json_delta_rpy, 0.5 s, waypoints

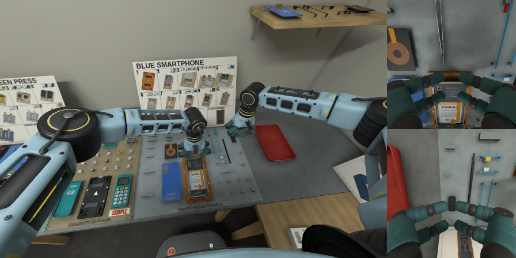R 508 -266 76, 0 0 -100, -1 100 0, 8, tips 18 -12 109, 19 12 109, -19 12 109, -19 -13 109. L 451 -57 35, 0 -1 -100, -1 -100 1, 20, tips 19 18 109, 19 -18 109, -19 -18 109, -19 18 109. Base. Head -8 50. Camera 131 -12 601, 63 -8 -77, -13 -99 0

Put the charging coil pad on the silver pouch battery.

{"right": {"position": {"x": -0.2, "y": 0.0, "z": 0.1}, "thumb": {"thumb_x": 0.0, "thumb_y": -0.1, "thumb_z": 0.1}, "index": {"index_x": 0.0, "index_y": 0.2, "index_z": 0.2}, "middle": {"middle_x": 0.0, "middle_y": 0.2, "middle_z": 0.2}, "ring": {"ring_x": 0.0, "ring_y": -0.2, "ring_z": 0.2}}, "left": {"position": {"x": 14.5, "y": 30.1, "z": 0.7}, "rotation": {"roll": 0.5, "pitch": -0.2, "yaw": -0.5}, "grip": 0.41, "thumb": {"thumb_x": 0.0, "thumb_y": 13.0, "thumb_z": 6.0}, "index": {"index_x": 0.0, "index_y": -14.0, "index_z": 6.0}, "middle": {"middle_x": 0.0, "middle_y": -13.1, "middle_z": 5.0}, "ring": {"ring_x": 0.0, "ring_y": 13.1, "ring_z": 6.0}}, "base": {"forward": 0.1, "left": 0.0, "turn_left": 0.0}}
